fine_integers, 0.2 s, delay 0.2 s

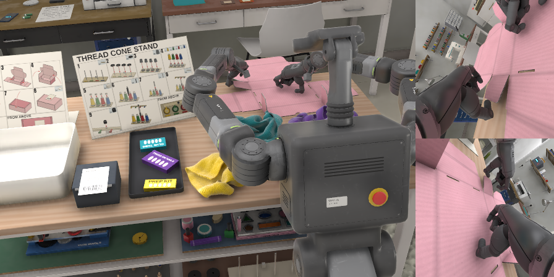R 738 -43 4, 26 -2 -97, 55 83 13, 30, tips 15 16 107, 16 78 107, 6 44 74, -10 40 66, -21 39 59. L 821 153 27, 37 10 -92, -66 72 -19, 30, tips 15 -16 107, 16 -78 107, 6 -44 74, -10 -40 66, -22 -39 60. Base. Camera -811 390 856, 83 -5 -56, -10 -99 -5
73758,-4269,359,8523,27563,912,2991,1548,1563,10694,1595,7757,10746,619,4352,7449,-992,3988,6576,-2140,3901,5936,82142,15318,2693,-10388,25441,-725,2979,1516,-1589,10732,1595,-7751,10750,602,-4386,7434,-987,-4021,6614,-2170,-3916,5995,0,0,0

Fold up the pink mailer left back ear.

73735,-4249,-441,8538,27570,1008,3084,1803,1510,10701,1619,7740,10776,620,4354,7459,-1005,4015,6571,-2095,3912,5937,82227,14749,3079,-10392,25456,-746,2812,1706,-1723,10566,1581,-7754,10743,603,-4385,7483,-990,-4091,6589,-2151,-3918,6006,12,-14,-3
